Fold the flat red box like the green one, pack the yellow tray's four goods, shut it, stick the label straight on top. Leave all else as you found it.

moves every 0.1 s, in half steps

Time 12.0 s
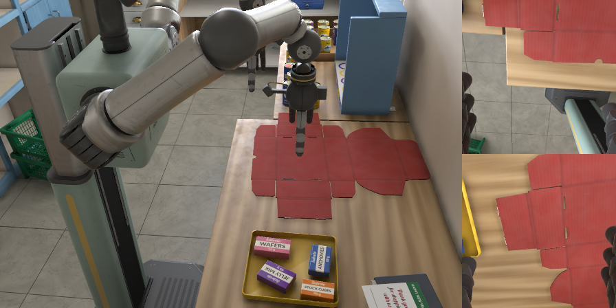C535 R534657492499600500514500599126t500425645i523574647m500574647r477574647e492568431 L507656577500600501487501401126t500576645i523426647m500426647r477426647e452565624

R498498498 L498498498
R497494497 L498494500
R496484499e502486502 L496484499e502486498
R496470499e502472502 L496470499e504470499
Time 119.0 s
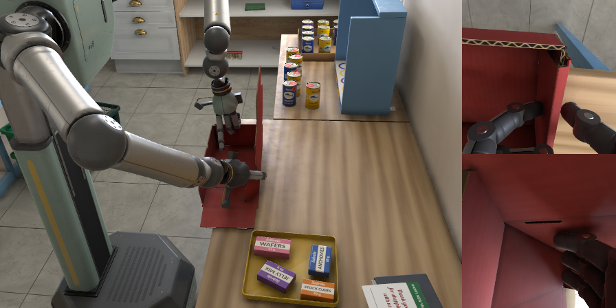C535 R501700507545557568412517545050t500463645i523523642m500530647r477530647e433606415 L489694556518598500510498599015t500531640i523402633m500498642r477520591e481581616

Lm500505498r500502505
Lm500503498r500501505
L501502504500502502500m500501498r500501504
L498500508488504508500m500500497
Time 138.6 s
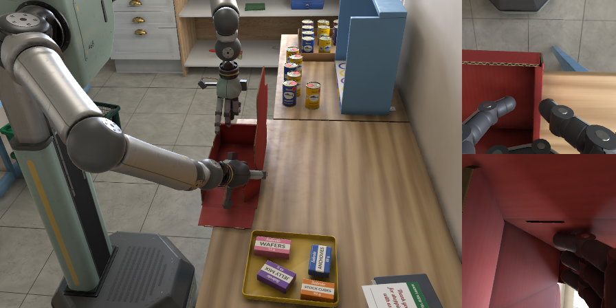C535 R502700508547554569413519545049t500463645i523522643m500530647r477530647e432608415 L488683560499600501518499598025t500512644i523407636m500470647r477520602e479574622

Lt500516501i500516510r500494511
Lt500512501i500517509r500493511
Lt500508500i500517507r500492510
Li500517507r500491511
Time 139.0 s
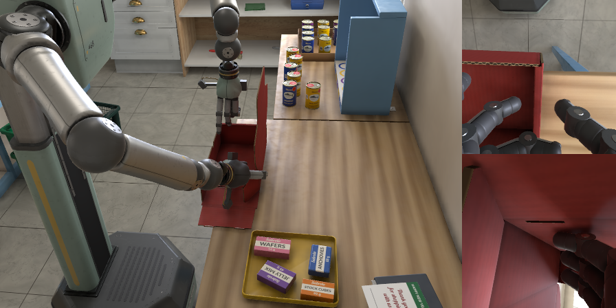C535 R502700508547554569413519545049t500463645i523522643m500530647r477530647e432608415 L488683560499600501518499598034t500526645i523428647m500474647r477512615e479574622

Li500518506r500490510
Li500518504r500490509
Li500518503r500489509
Li500514501r500488508
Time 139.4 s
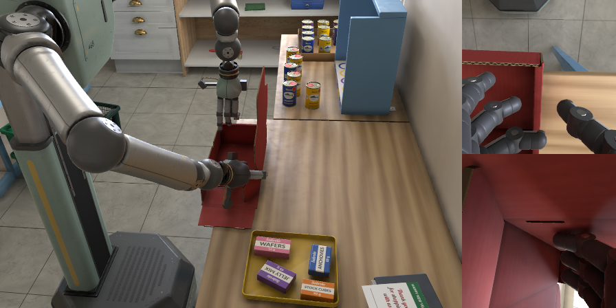C535 R502700508547554569413519545049t500463645i523522643m500530647r477530647e432608415 L488683560499600501518499598036t500528645i523447652m500474647r477501626e479574622

Li500511501r500488508
Li500509499r500490506
Li500507499r500493505
Rt500501500i500509504m500501500r500501500 L503500497498498500500t500501500i500478494m500499500r500482514
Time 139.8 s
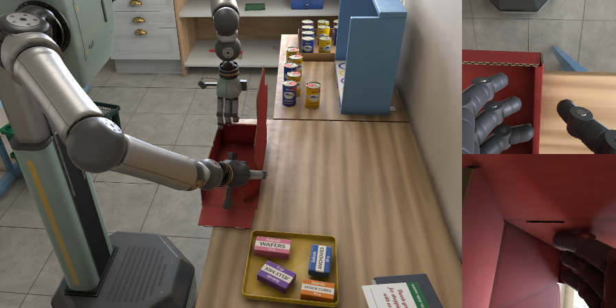C535 R502700508547554569413519545049t500463645i523522643m500530647r477530647e432608415 L488683560499600501518500598036t500528645i523459652m500474647r477488635e479574622

Rt500499500i500512504m500504500r500504500 L510502490498494498500i500478495
Rt500496500i500515504m500509500r500509500 L517506487498494498500i500486495
Rt500496500i500516504m500509500r500509500 L521510488i500501497
Rt500496500i500519504 L522518493500498500500i500508499
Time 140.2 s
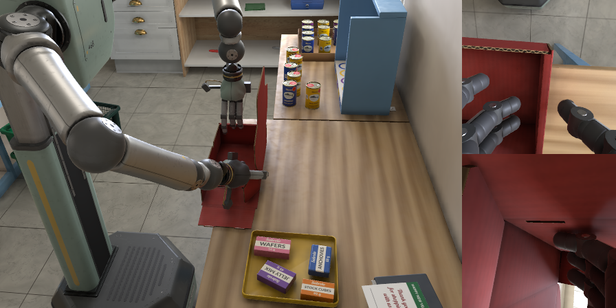C535 R502700508547554569413519545059t500461645i523523643m500537647r477537647e432608415 L491684558500600500515500599038t500528645i523442647m500473647r477473647e479575620

Rt500497500i500522504 L519530496i500509500
Rt500497500i500525504 L515540497i500510500
Ri500528504 L510544500i500511500e505526489
Ri500531504 L506548501i500512500e505526489
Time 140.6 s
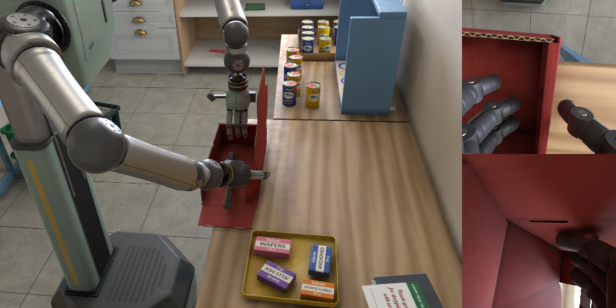C535 R502700507548554569413520545065t500457645i523525643m500539647r477539647e432608415 L495692558500600500514500599038t500528645i523454647m500473647r477473647e480580617

Ri500533504 L504548501i500512500e505526489
Rt500500499i500536503 L501544496i500512500
Rt500501500i500538503 L500536490i500512500
R488532497i500541502 L499530487t500497500i500499500m500501500r500501500
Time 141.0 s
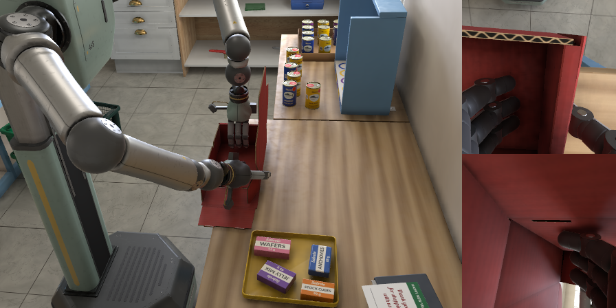C535 R503699507548554569413520545065t500457645i523528644m500539647r477539647e432608415 L495702556500600500514500599038t500528645i523469647m500473647r477473647e481586614

R486528497i500543500 L499524494t500501500i500505500m500500499r500499500
R485516501i500544499 L498520500t500501500r500499500
R485502503i500544498 L499516504i500505500m500498500
R483494486i500541497 L499518504
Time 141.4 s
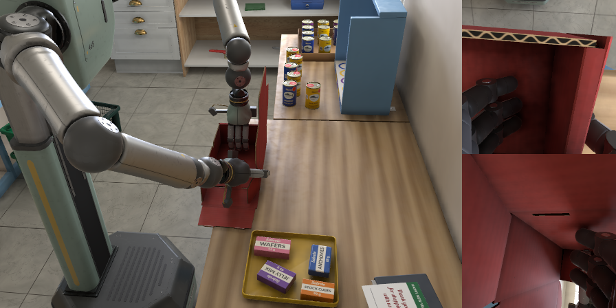C535 R502698506548555568413520545064t500458645i523545647m500539647r477539647e431606414 L495704555500600499515501599037t500530645i523470646m500475646r477475646e481588614

R480498459 Lt500499500i500505501m500497501
R478500423t500504499i500500499m500498499r500498499e447492464 Lt500497499i500500501m500498501r500498501
R473498392t500512499i500478502m500494499r500494499 Lt500493499i500502501m500500501r500500501
R468490378t500521496i500470502m500490498r500490498 L499516506t500490497i500503500m500502500r500502500
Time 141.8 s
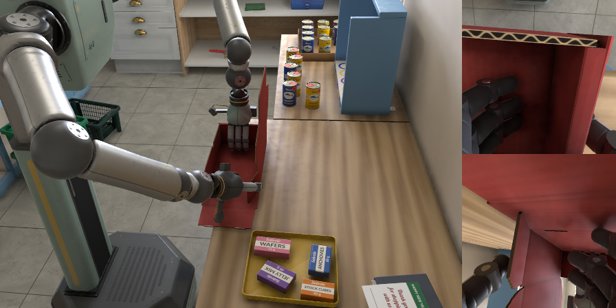C535 R496697488548556568413519545054t500464644i523554646m500536646r477536646e421604406 L495704555499600498515502599036t500529645i523471646m500476645r477476645e481588614

R465476382t500523495i500474500m500489498r500489498 Lt500490498
R461464397t500491501i500491500m500506501r500506501 Lt500491498
R461454418 Lt500492498
R465454447503502507500
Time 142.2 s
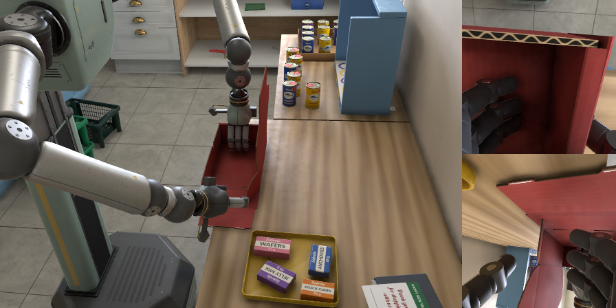C535 R489690468548555568413520545051t500467644i523539646m500536647r477536647e402596398 L495704555500600498515502599035t500529645i523471645m500476645r477476645e481588614

R471460481509504516500
R475466503515512534500
R477472511525520553500
R479472514533526571500
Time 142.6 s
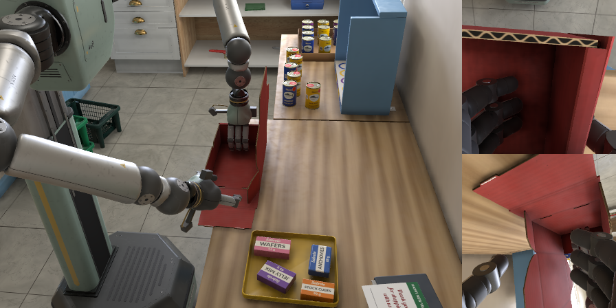C535 R483682467540558571416493554063t500459645i523540646m500540647r477540647e395592396 L495704555500600498515502599035t500529645i523471645m500476645r477476645e481588614

R480476514537530582500
R480480514539536591500
R478484518541540593500
R480486518534540587500
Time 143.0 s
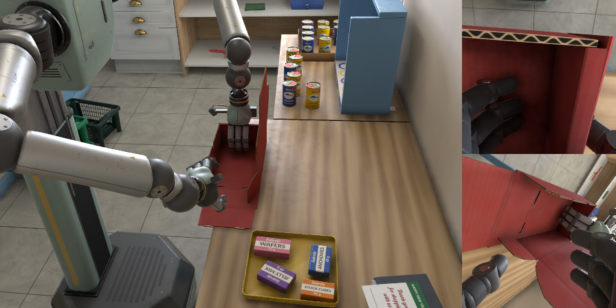C535 R477678470521556580465427559064t500459645i523540646m500540647r477540647e398592397 L495704555500600498515502599035t500529645i523471645m500476645r477476645e481588614

R480490518527538580500
R481496520522538575500
R480502524519540572500
R479506530517544573500
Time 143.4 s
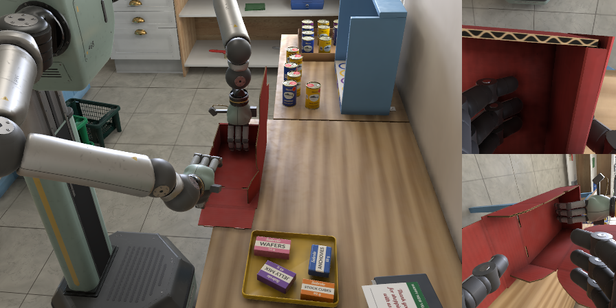C535 R473677474515553584518415550064t500459645i523540646m500540647r477540647e398594397 L495704555500600498515502599035t500529645i523471645m500476645r477476645e481588614

R478508534520550576500e496506499
R479510538522554579500
R481510539524556579500
R481512539522554575500
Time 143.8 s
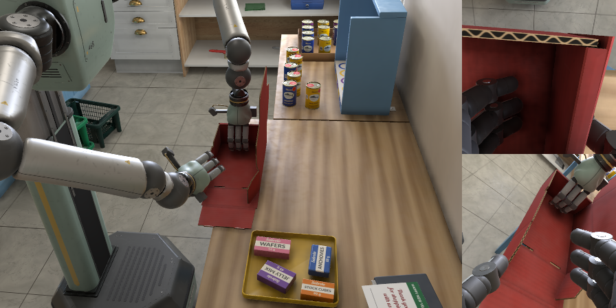C535 R469679481518549585577439519064t500459645i523540646m500540647r477540647e396596397 L495704555500600498515502599035t500529645i523471645m500476645r477476645e481588614

R484510535522550568500
R487510532518542557500
R490508525513532544500
R494504517508520528500
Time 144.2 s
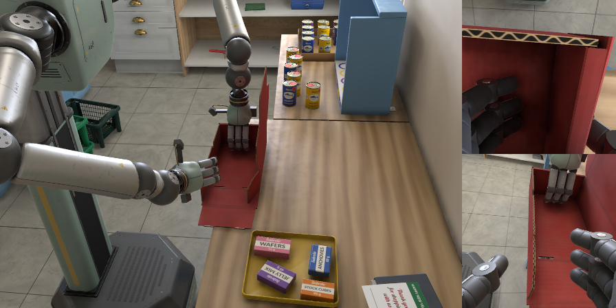C535 R466681488525547585596479484064t500459645i523540646m500540647r477540647e395598397 L495704555500600498515502599035t500529645i523471645m500476645r477476645e481588614

hold
R499500504502502502500
hold
hold
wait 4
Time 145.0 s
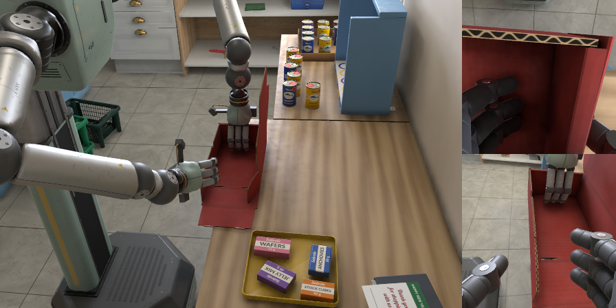C535 R466681489525547585597482482064t500459645i523540646m500540647r477540647e395599397 L495704555500600498515502599035t500529645i523471645m500476645r477476645e481588614

R500538500510504508500
R502574498523508517500
R501582496526510520500
R505568495523512517500e530552521
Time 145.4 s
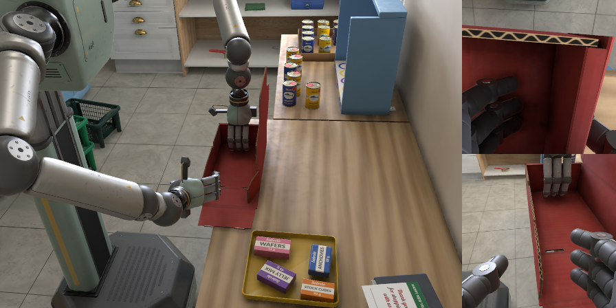C535 R466693488525538589597494476064t500459645i523540646m500540647r477540647e400607399 L495704555500600498515502599035t500529645i523471645m500476645r477476645e481588614

R525540491512514509500e521532515
R548512488503516503500e516518510
R566500490500518500500
R573498496500516500500 Lt500491498
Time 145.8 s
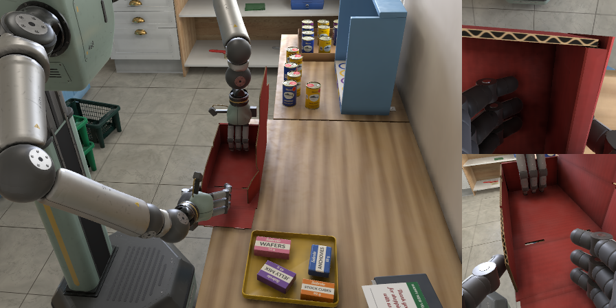C535 R473698486532534589594500466064t500459645i523540646m500540647r477540647e404612402 L495704555500600498515502599035t500529645i523471645m500476645r477476645e481588614

R567498513500510500500
R561498530
R550498554498496500500
R535498573498484500500
